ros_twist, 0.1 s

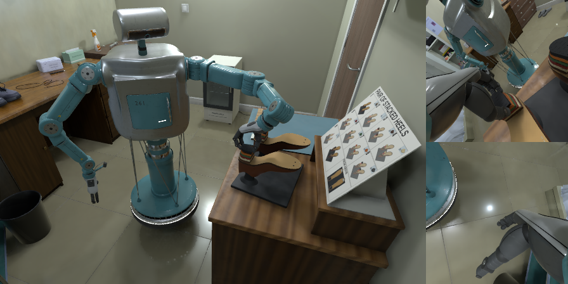R 107 -384 425, -49 -14 -86, 86 4 -50, 96, tips 15 -12 123, 21 106 124, 4 106 125. L 506 377 918, 0 -2 -100, 65 76 -1, 37, tips 16 -17 124, 24 -66 124, 6 -72 122. Base. Camera 1268 83 1476, -82 17 -55, 19 98 1

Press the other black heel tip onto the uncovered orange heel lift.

right_twist: {linear: {x: 0.000, y: 0.000, z: 0.000}, angular: {x: 0.00, y: 0.00, z: 0.00}}
right_gripper: {position: 0.096}
right_thumb: {thumb_x: 0.000, thumb_y: 0.000, thumb_z: 0.000}
right_index: {index_x: 0.000, index_y: 0.000, index_z: 0.000}
right_middle: {middle_x: 0.000, middle_y: 0.000, middle_z: 0.000}
left_twist: {linear: {x: 0.000, y: 0.000, z: 0.000}, angular: {x: 0.00, y: 0.00, z: 0.00}}
left_gripper: {position: 0.022}
left_thumb: {thumb_x: 0.000, thumb_y: 0.000, thumb_z: 0.000}
left_index: {index_x: 0.000, index_y: 0.000, index_z: 0.000}
left_middle: {middle_x: 0.000, middle_y: 0.000, middle_z: 0.000}
cmd_vel: {linear: {x: 0.000, y: 0.000}, angular: {z: 0.00}}
